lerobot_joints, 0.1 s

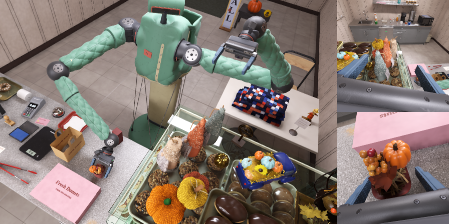R joints 85 17 -121 95 -154 62 110, 847 42 32, 73 2 -68, 2 -100 -1, 100. L joints 37 93 20 125 -90 74 23, 522 499 841, 93 -12 -35, -19 -97 -16, 110. Torso joints 768. Camera 1230 536 1313, -62 -21 -76, -45 89 12
{"right_j1.pos": 84.8, "right_j2.pos": 17.5, "right_j3.pos": -121.4, "right_j4.pos": 95.1, "right_j5.pos": -154.1, "right_j6.pos": 62.2, "right_j7.pos": 110.2, "right_grip.pos": 91, "left_j1.pos": 36.7, "left_j2.pos": 92.8, "left_j3.pos": 20.2, "left_j4.pos": 125.1, "left_j5.pos": -89.5, "left_j6.pos": 74.2, "left_j7.pos": 22.7, "left_grip.pos": 100, "t1.pos": 767.7}

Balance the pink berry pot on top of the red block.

{"right_j1.pos": 84.6, "right_j2.pos": 17.4, "right_j3.pos": -121.3, "right_j4.pos": 94.7, "right_j5.pos": -154.2, "right_j6.pos": 62.0, "right_j7.pos": 110.1, "right_grip.pos": 91, "left_j1.pos": 36.7, "left_j2.pos": 92.6, "left_j3.pos": 20.2, "left_j4.pos": 125.2, "left_j5.pos": -89.6, "left_j6.pos": 74.3, "left_j7.pos": 22.7, "left_grip.pos": 100, "t1.pos": 767.7}
